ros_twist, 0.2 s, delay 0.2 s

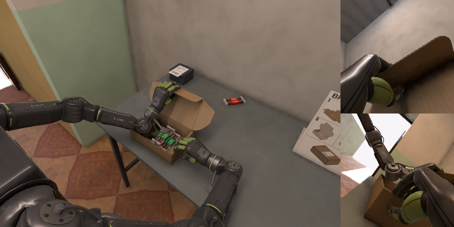R 493 -184 72, -1 76 -65, -1 65 76, 22, tips 15 28 124, 21 66 125, 4 66 125, -13 66 122, -28 68 109. L 688 -30 210, 99 -12 -6, -5 1 -100, 1, tips 15 -43 121, 21 -58 125, 4 -58 125, -13 -58 122, -28 -63 110. Base. Camera 92 -444 759, 57 44 -70, 61 -79 0

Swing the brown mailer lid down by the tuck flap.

right_twist: {linear: {x: 0.000, y: 0.000, z: 0.000}, angular: {x: 0.00, y: 0.00, z: 0.00}}
right_gripper: {position: 0.007}
right_thumb: {thumb_x: 0.000, thumb_y: 0.000, thumb_z: 0.000}
right_index: {index_x: 0.000, index_y: 0.000, index_z: 0.000}
right_middle: {middle_x: 0.000, middle_y: 0.000, middle_z: 0.000}
right_ring: {ring_x: 0.000, ring_y: 0.001, ring_z: -0.005}
right_little: {little_x: 0.000, little_y: 0.000, little_z: 0.000}
left_twist: {linear: {x: -0.011, y: 0.003, z: 0.006}, angular: {x: 0.00, y: 0.10, z: 0.01}}
left_gripper: {position: 0.006}
left_thumb: {thumb_x: 0.002, thumb_y: 0.002, thumb_z: 0.000}
left_index: {index_x: 0.000, index_y: 0.000, index_z: 0.000}
left_middle: {middle_x: 0.000, middle_y: 0.000, middle_z: 0.000}
left_ring: {ring_x: -0.001, ring_y: -0.004, ring_z: 0.005}
left_little: {little_x: 0.000, little_y: 0.000, little_z: 0.000}
cmd_vel: {linear: {x: 0.000, y: 0.000}, angular: {z: 0.00}}
